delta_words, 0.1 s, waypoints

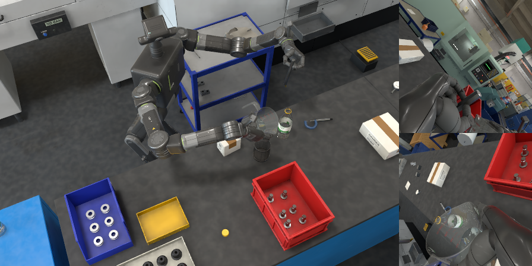R 211 1373 1036, 32 34 89, 66 59 -46, 96, tips 14 -10 122, 20 122 113, 3 117 120, -13 113 119, -28 110 99. L 359 1261 1259, -46 6 -89, -88 -10 46, 2, tips 18 -34 106, 19 -57 107, 7 -45 63, -10 -43 56, -22 -42 51. Camera 1641, -4 81 58, 100 5 0

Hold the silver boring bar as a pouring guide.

R left 46 up 2 near 98 tipnear 5 cw 9 tipright 1t501536502i500491504m500476504r501493502l499501499 L up 1 away 2 tipaway 0 close 2t503480489i505521483m500500500r501501500l500500500
